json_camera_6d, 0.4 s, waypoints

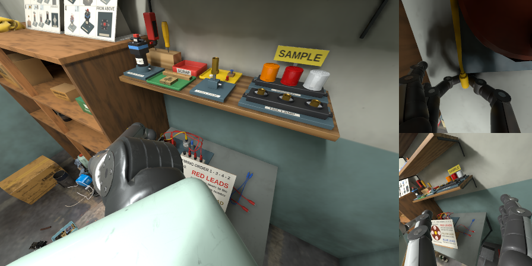R 419 243 83, 3 -63 78, 94 28 19, 126, tips 0 -75 145, 23 74 147, 0 74 147, -23 74 147. L -310 156 993, -12 60 79, 74 58 -33, 9, tips 0 13 143, 23 -78 145, 0 -13 146, -23 -77 145. Base. Head 61 43. Camera 811, 0 -73 -68
{"right": {"position": [0.419, 0.243, 0.083], "rotation": [0.342, -0.724, -0.599, 0.939, 0.283, 0.194], "gripper": 0.126, "thumb": [0.000, -0.075, 0.145], "index": [0.023, 0.074, 0.147], "middle": [0.000, 0.074, 0.147], "ring": [-0.023, 0.074, 0.147]}, "left": {"position": [-0.310, 0.156, 0.993], "rotation": [0.662, -0.543, 0.517, 0.740, 0.584, -0.335], "gripper": 0.009, "thumb": [0.000, 0.013, 0.143], "index": [0.023, -0.078, 0.145], "middle": [0.000, -0.013, 0.146], "ring": [-0.023, -0.077, 0.145]}, "base": [0.000, 0.000, 0.000], "head": [1.067, 0.752]}

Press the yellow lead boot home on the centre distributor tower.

{"right": {"position": [0.419, 0.242, 0.084], "rotation": [0.343, -0.723, -0.600, 0.939, 0.284, 0.195], "gripper": 0.126, "thumb": [0.000, -0.075, 0.145], "index": [0.023, 0.074, 0.147], "middle": [0.000, 0.074, 0.147], "ring": [-0.023, 0.074, 0.147]}, "left": {"position": [-0.310, 0.157, 0.995], "rotation": [0.601, -0.576, 0.554, 0.788, 0.543, -0.291], "gripper": 0.000, "thumb": [0.000, 0.010, 0.142], "index": [0.023, -0.078, 0.145], "middle": [0.000, -0.004, 0.142], "ring": [-0.023, -0.078, 0.145]}, "base": [0.000, 0.000, 0.000], "head": [1.065, 0.751]}
